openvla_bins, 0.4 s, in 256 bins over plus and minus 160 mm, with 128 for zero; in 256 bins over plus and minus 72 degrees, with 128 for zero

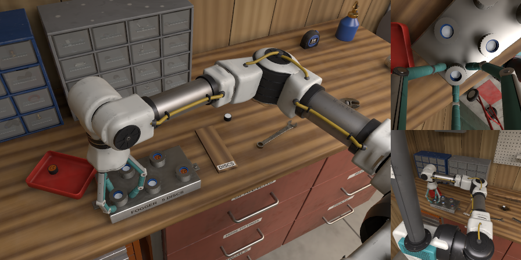R -181 157 775, -4 70 72, 71 52 -47, 45, tips 0 -29 199, 25 14 200, -25 14 200. Camera 725, 4 -69 -72

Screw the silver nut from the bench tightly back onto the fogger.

128 128 128 129 107 106 34 128 133 128 123 125 128 133 125 128
